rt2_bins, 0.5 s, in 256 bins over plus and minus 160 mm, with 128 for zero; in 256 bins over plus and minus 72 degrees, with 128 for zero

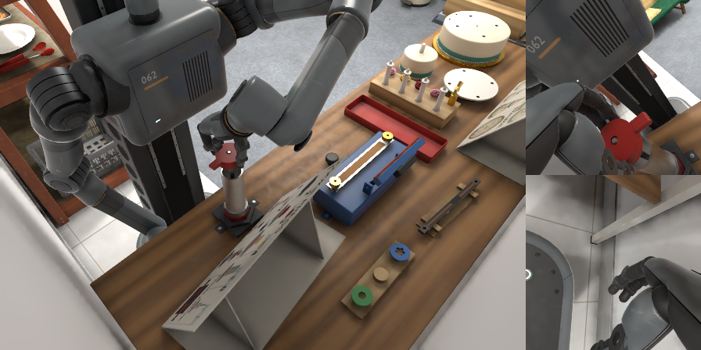R 95 -216 371, -47 5 -88, 69 -61 -40, 66, tips 16 5 124, 27 88 125, 6 88 125, -13 40 67. L 314 -31 1034, 1 -2 -100, 100 3 1, 49, tips 17 -11 124, 26 -77 125, 6 -76 125, -13 -42 57. Base. Camera 764 -356 1621, -47 44 -77, 70 71 -2

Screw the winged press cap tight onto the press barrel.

0 128 128 128 128 128 128 78 128 128 128 128 128 128 128 128 128 128 128 128 129 129 105 129 128 128 163 128 128 128 128 128 128 128 128 128 128 128 128 128 128 128
